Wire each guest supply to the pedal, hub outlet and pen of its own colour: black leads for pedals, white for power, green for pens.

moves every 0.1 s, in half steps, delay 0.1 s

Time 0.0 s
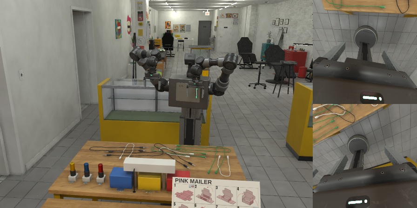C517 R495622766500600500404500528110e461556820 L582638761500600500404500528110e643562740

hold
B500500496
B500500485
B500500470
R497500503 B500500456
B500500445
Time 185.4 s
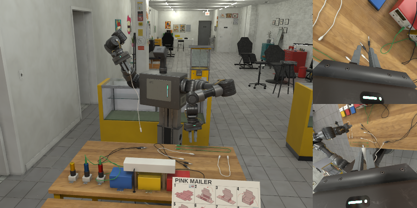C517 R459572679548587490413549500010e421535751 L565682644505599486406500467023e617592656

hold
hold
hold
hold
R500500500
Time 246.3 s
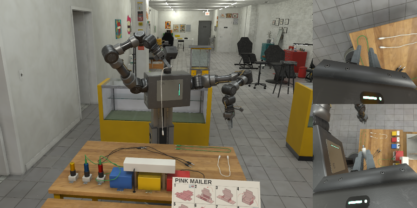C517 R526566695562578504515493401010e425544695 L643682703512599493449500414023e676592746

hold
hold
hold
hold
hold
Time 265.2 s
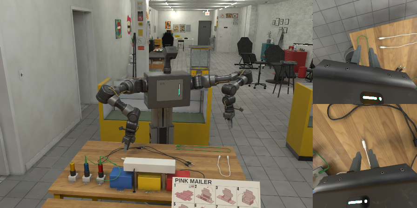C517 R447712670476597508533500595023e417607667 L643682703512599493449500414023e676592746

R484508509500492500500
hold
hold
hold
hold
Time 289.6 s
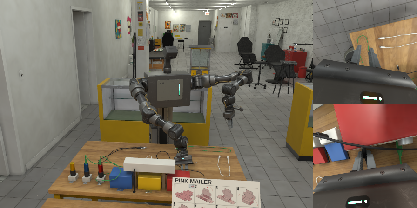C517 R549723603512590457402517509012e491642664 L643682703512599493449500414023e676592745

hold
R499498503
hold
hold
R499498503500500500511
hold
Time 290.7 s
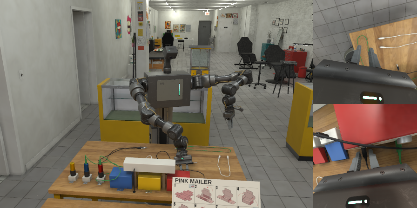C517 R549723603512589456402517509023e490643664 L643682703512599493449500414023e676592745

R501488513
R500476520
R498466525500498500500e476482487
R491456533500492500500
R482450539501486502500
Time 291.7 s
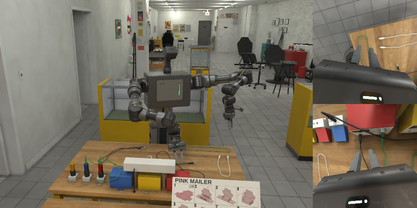C517 R540705618520590462402515485023e470636658 L643682703512599493449500414023e676592746

R445444543504458505500e422460493
R445446543505460506500e427442494
R444444541505460506500e428424495
R443446543505460506500e430426501
R443446543504460505500e431438507
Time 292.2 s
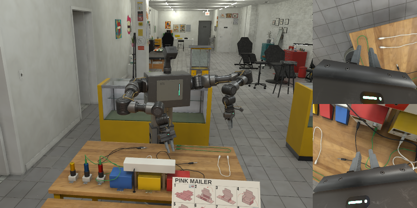C517 R525690630528593474414512450023e447620657 L643682703512599493449500414023e676592746

R443446543504458505500e434434510
R443446543505458506500e439434515 Le500502500
R443444543503460507500
R443446543503460507500e446444520
R441454540502458505500e445444525
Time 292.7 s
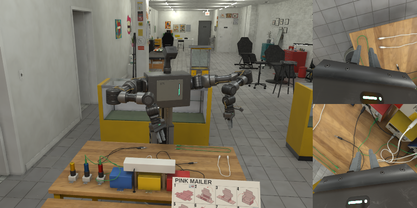C517 R511676641530595486436509424023e431605661 L643682703512599493449500414023e676592746

R441464535502458505500
R441480529501460506500
R440494523501460506500
R438506519501460506500e462482524
R439512515499460507500e462478524
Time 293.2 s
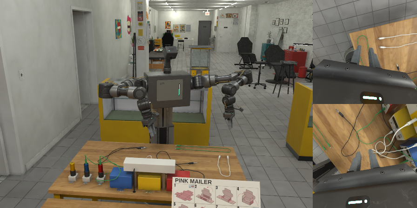C517 R496672648528596497466507406023e419599667 L643682703512599493449500414023e676592746

R439514515499460507500
R439514515499460507500
R437516515498460505500
R438516513498460505500
R437516515498460505500
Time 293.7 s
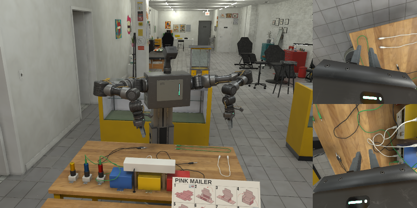C517 R480676652522597504499504400023e410598673 L643682703512599493449500414023e676592746

R439514515496460506500e469492523
R439514515495460504500e474484525
R438516513495460504500e472486526
R438516513495460504500e470502525
R440514512495462504500e471508524
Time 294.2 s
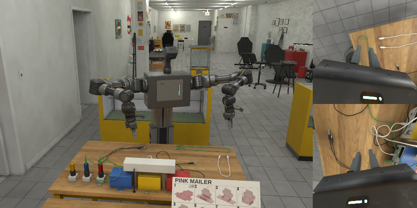C517 R465680656516598507534502406023e402597679 L643682703512599493449500414023e676592746

R446514511495466504500
R452512511495470504500
R466508507497478503500
R478506505498484501500
hold
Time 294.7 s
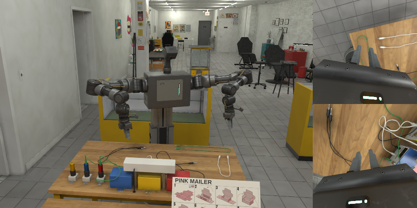C517 R454682658512599508555500416023e397599684 L643682703512599493449500414023e676592746

hold
R500500500
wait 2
B500500496
B500500483
B500500465
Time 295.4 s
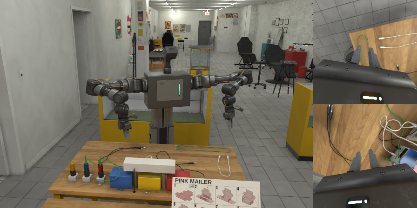C517 R454683658512599508555500417023e396599684 L643682703512599493448500414023e676592745

R494500501 L497498497 B500500449
B500500439
L495498498 B500500435
B500500436
B500500442
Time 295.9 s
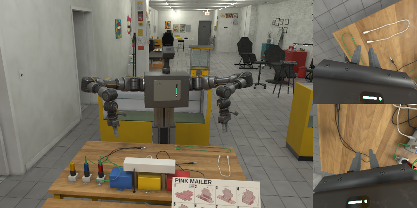C517 R428683675514599505536500407023e376599717 L623682679511599490431500427023e663592710

B500500453
B500500470
L503500501 B500500488
R505500498 L505500502
L505502502
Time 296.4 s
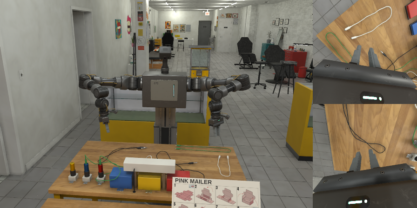C517 R416683688514599503525499403023e371599732 L609682667510599489423500436023e655592696

hold
hold
hold
L493502499500498500500
L489508496500494500500e485488487
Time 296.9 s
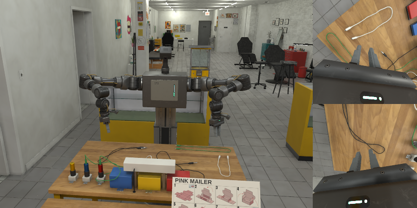C517 R417683687514599503525500403023e371599731 L610682668509599489423500436023e655593697

L481514493499488498500e470484472
L472520491499482498500e461490463
L458526490497476497500e452500452
L450532487497472497500
L444538484497468497500
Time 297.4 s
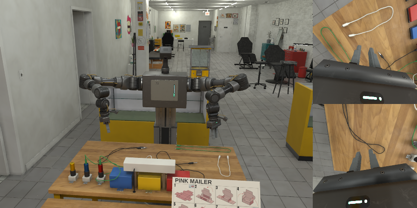C517 R417683687514599503525500403023e371599731 L605686666512599489432500427023e648591690

L440542483498464496500
L437544482498462496500
L434542481498462496500
L435542483497462497500
L435542483496462495500
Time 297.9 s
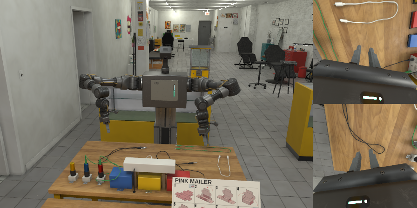C517 R417683687514599503525500403023e371599731 L590697662518598492457501410023e627597675

L437544482498462495500
L437544482498462496500
L441540485498464496500
L446536487498470496500
L457528489499476498500
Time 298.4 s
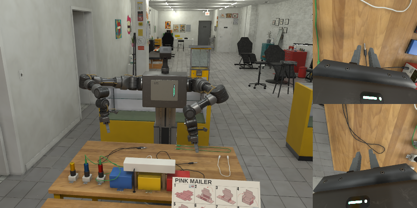C517 R417683687514599503525500403023e371599731 L574707658524597498489500401023e606606666

L465524492499480498500
L476516496499484498500
L483510497500490500500
L492506497e488496499
L497502499500498500500e493496499
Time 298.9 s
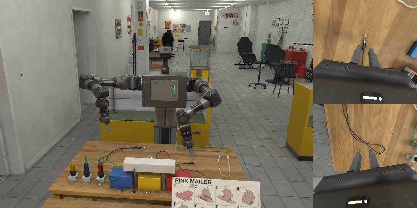C517 R417683687514599503525500403023e371599731 L566713656526597502505500400023e596612664

hold
hold
hold
L500508500501500497500
L498518501501496493500e468504497
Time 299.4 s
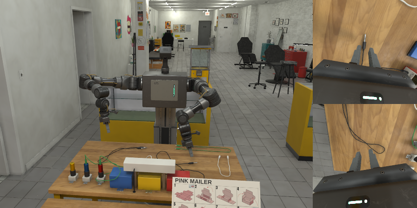C517 R417683687514599503525500403023e371599731 L565713655526597502506500400023e595612664

L496530502501494487500e440508494
L496538500501492482500
L497548499503490481500
L500550500503490481500
L500542500
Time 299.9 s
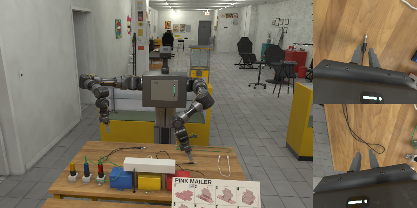C517 R417683687514599503525500403023e371599731 L564722655538592506513501401023e580619664

L500532500499498494500
L502520499
L501514502
hold
hold
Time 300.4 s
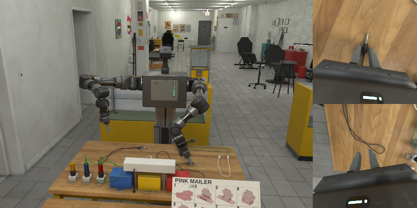C517 R417683687514599503525500403023e371599731 L565729655542591506515500401023e576624665

hold
L500500500500500500477
hold
hold
hold
hold
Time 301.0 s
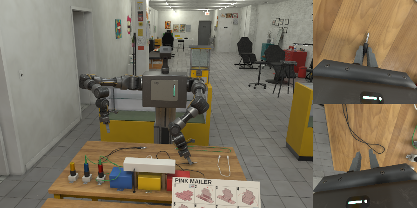C517 R417683687514599503525500403023e371599731 L564729655542591506515500401013e576624665

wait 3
L500494500
L499484498
L501470493499498503500
L507458486499496507500
L513446476499492512500
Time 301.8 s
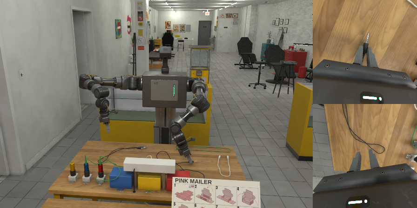C517 R417683687514599503525500403023e371599731 L565724654540591506516500401013e579620664

L519440469498490516500
L524442465497486521500
L526450464494484525500
L528464470492480530500
L528474474491480533500
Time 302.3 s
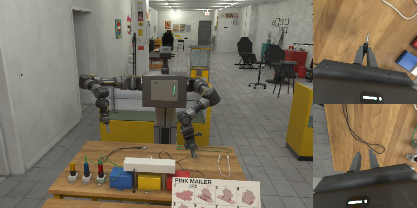C517 R417683687514599503525500403023e371599731 L570711646521598506528500404013e599609665

L529480478489478534500
L531480477488478532500
L531480477486478533500
L529480476484480532500
L530480475484478532500
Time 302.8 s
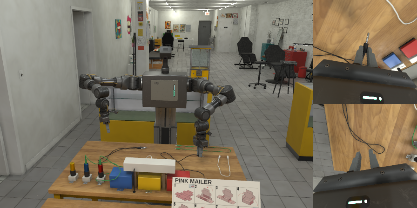C517 R417683687514599503525500403023e371599731 L577706640496600498544500410013e621607671

L530480475483478530500
L531482466481478531500
L530482456480478529500
L528486441480478529500e554518541
L529486428477478528500e542516534
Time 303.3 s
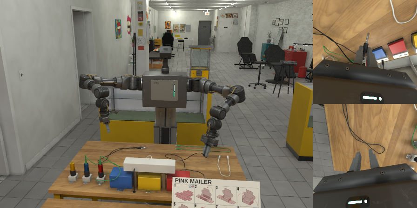C517 R417683687514599503525500403023e371599731 L585701630470593478562501421013e646611685

L528488417475478527500e531526525
L529488410475478527500
L529488408474478525500
L530488407473478523500
L530488407472478521500
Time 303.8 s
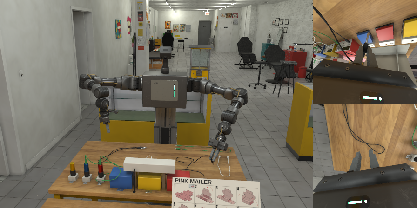C517 R417683687514599503525500403023e371599731 L592698608458577453575500434013e651618690

L530488407471478522500
L528490412470478520500
L525498419472478520500
L516512429474480516500
L507524442475484513500
